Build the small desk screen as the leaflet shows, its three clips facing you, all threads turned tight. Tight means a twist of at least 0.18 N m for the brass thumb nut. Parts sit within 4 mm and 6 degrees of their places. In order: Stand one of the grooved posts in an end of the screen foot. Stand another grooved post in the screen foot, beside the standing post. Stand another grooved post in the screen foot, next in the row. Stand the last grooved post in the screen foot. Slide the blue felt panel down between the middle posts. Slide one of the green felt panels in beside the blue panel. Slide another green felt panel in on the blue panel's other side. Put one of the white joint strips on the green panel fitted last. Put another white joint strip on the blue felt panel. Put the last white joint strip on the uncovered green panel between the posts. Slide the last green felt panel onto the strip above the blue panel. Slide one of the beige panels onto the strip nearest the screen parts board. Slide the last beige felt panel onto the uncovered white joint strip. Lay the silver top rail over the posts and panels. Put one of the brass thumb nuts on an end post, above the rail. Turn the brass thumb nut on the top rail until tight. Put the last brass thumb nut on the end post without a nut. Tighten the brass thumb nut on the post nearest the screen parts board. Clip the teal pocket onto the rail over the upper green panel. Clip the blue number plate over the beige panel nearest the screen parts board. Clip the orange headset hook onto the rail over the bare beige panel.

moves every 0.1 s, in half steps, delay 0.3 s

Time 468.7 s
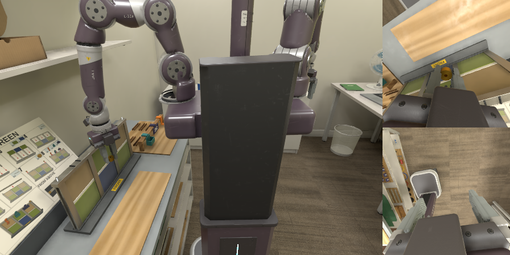C527 R622587483501600501600499499094e603468458 L415612409500600501434501425024e436489416

L431456412498438500500
L437460421498444500500
L455470443498458500500
L470480464498474500500
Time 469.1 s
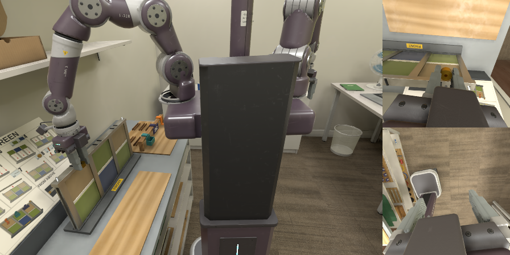C527 R621587483501600501600499499094e603468458 L400602388501600501478501403024e435488405

L485490483498488502500
hold
hold
L502498502500500500500
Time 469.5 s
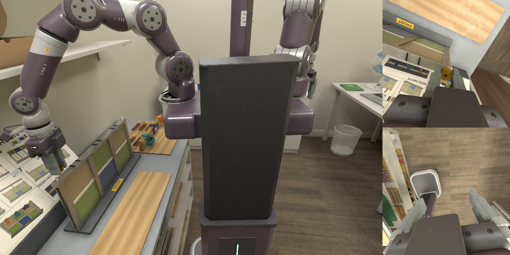C527 R621587483501600501600499499094e603468458 L391597377501600500505500400024e433489400

L500500500
L492508500
L482516501
L480522501
L484524501
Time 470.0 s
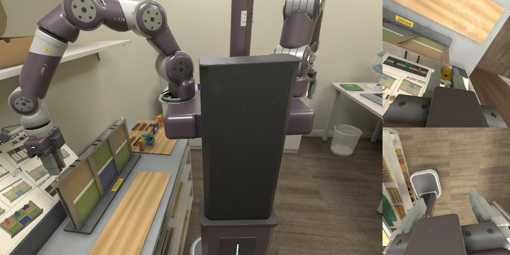C527 R621587483501600501600499499094e603468458 L391597377500600500505500400024e433490400

L492520500
L498514500
hold
hold
